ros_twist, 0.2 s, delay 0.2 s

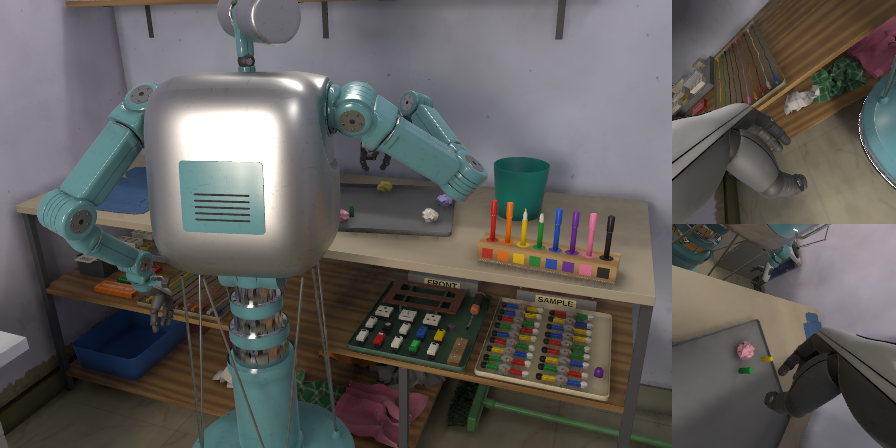R 430 -231 928, 42 10 -90, -24 97 0, 16, tips 15 25 124, 15 69 126, 7 43 74. L 111 323 564, -26 0 -97, -97 0 26, 46, tips 15 -16 124, 21 -77 125, 4 -77 125. Base. Camera -1258 -467 1456, 91 19 -38, 19 -98 -4

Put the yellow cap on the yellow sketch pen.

right_twist: {linear: {x: 0.053, y: 0.210, z: -0.053}, angular: {x: 0.07, y: -0.08, z: 0.69}}
right_gripper: {position: 0.016}
right_thumb: {thumb_x: 0.000, thumb_y: 0.000, thumb_z: 0.000}
right_index: {index_x: 0.000, index_y: 0.000, index_z: 0.000}
right_middle: {middle_x: 0.000, middle_y: 0.000, middle_z: 0.000}
left_twist: {linear: {x: 0.000, y: 0.000, z: 0.000}, angular: {x: 0.00, y: 0.00, z: 0.00}}
left_gripper: {position: 0.046}
left_thumb: {thumb_x: 0.000, thumb_y: 0.000, thumb_z: 0.000}
left_index: {index_x: 0.000, index_y: 0.000, index_z: 0.000}
left_middle: {middle_x: 0.000, middle_y: 0.000, middle_z: 0.000}
cmd_vel: {linear: {x: 0.000, y: 0.000}, angular: {z: 0.00}}
